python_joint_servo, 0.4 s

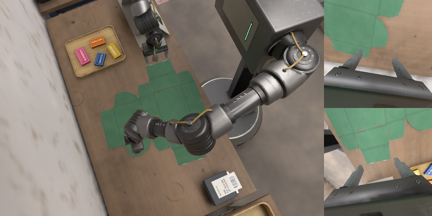R joints 86 23 -112 116 -70 -14 94, 417 -163 167, 0 0 -100, 100 -4 0, 88. L joints 87 18 -121 67 -49 2 141, 657 202 144, 20 -7 -98, 5 100 -6, 85. Torso joints 867. Base. Camera 557 523 1325, -6 -34 -94, -94 34 -6
right.servo_j([1.501, 0.400, -1.961, 2.021, -1.216, -0.236, 1.636])
right.gripper.move(0.088)
left.servo_j([1.513, 0.306, -2.107, 1.170, -0.858, 0.030, 2.463])
left.gripper.move(0.085)
torso.move(0.867)
base.move(0.000, 0.000, 0.000)

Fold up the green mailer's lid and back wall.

right.servo_j([1.417, 0.385, -2.021, 1.915, -1.131, -0.300, 1.538])
left.servo_j([1.405, 0.250, -2.135, 1.021, -0.782, 0.043, 2.410])
